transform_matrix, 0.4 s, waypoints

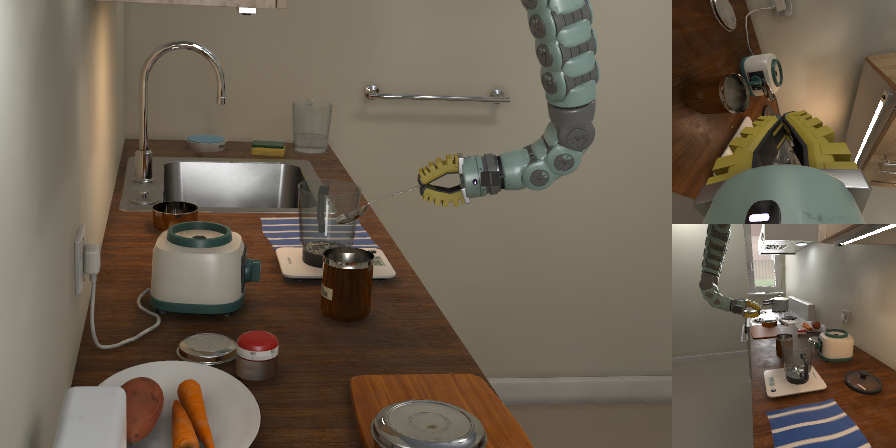R 292 -114 1153, 54 -81 -23, 12 -19 97, 0. Camera 1712 709 1563, -78 -55 -29, -59 81 6
matrix: 0.835 0.119 0.538 0.292 0.551 -0.194 -0.812 -0.114 0.008 0.974 -0.227 1.153; gripper: 0.000

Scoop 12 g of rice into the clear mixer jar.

matrix: 0.845 0.098 0.525 0.244 0.534 -0.175 -0.827 -0.140 0.011 0.980 -0.200 1.174
